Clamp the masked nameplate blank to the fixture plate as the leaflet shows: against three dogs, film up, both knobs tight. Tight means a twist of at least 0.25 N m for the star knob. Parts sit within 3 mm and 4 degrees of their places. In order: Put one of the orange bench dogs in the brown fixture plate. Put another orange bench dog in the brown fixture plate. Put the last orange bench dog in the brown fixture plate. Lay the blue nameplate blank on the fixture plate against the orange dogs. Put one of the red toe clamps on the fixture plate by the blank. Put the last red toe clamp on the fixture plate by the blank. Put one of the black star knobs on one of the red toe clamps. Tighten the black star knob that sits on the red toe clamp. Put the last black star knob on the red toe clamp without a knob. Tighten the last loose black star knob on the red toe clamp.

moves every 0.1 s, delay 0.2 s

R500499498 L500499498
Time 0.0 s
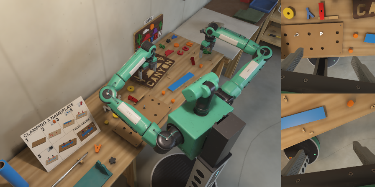C548 R624780600501600499578500562110e698737545 L510766528500600499578500562110e454744464

hold
R502499499
R504499501500501500500
R507500502501502501500
R510500503501502501500e505504497
R514501504500503502500e505504496
R516501506500503502500e506505496
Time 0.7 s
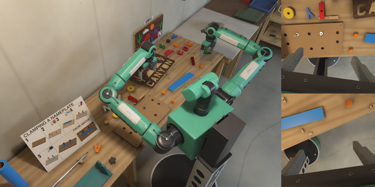C548 R626781601500600500579500561110e699739545 L510766528500600499578500562110e454744464

R517503507500503502500e507509497
R518505507500504502500e508511496
R520507508500504502500e508514497
R521508508500504502500e508515497
R521510508500504502500
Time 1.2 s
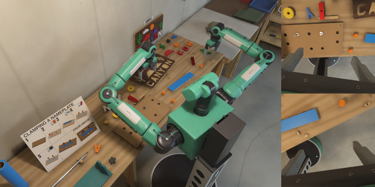C548 R635783605496600500583504556110e703744542 L510766528501600499578500562110e454744464

R520512509500504502500
R519514509499503503500e506522501
R517515509499503503500e506524501
R515517510499502502500e504525503
R512518510499502502500e501525506
